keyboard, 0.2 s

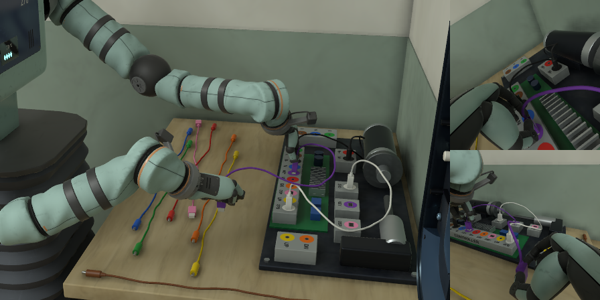R 1 553 1036, 11 74 67, 99 -1 -16, 5, tips 15 26 90, 15 50 92, 5 38 53. L 160 574 1259, 26 96 -4, -16 0 -99, 0, tips 15 -30 91, 16 -48 91, 6 -36 62. Base. Camera 1484, 0 40 92, 100 -1 0

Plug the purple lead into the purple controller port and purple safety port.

R> x5 L> a1 f2
